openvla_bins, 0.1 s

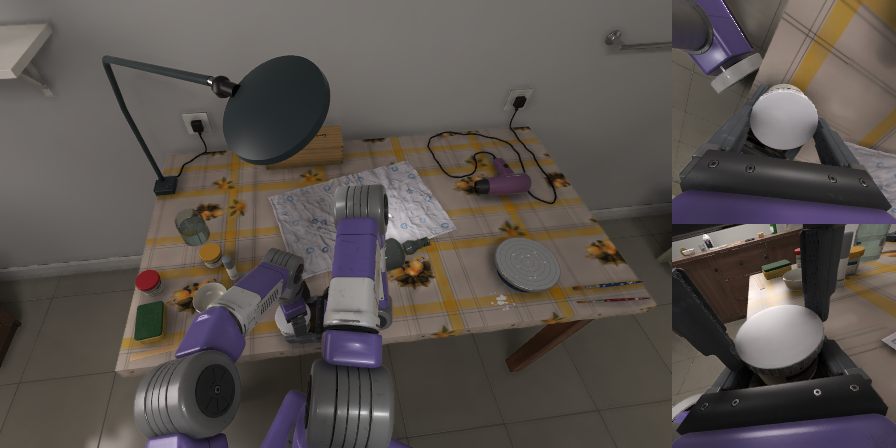R -110 249 916, -94 20 27, 1 -79 61, 80. L -106 223 883, 0 61 79, -43 -72 55, 85. Camera 897, 0 -61 -79

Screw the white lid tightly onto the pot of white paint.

128 128 128 128 128 128 190 128 128 128 128 150 157 209
